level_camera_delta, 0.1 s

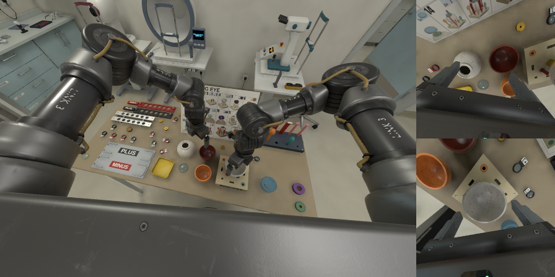R 135 595 248, 0 100 0, 72 0 70, 110. L -50 596 387, 0 100 0, 70 0 -72, 110. Base. Camera 1582, 0 84 54, 100 0 0

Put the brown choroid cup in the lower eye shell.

R540482482500500500500 L535533476500500500500
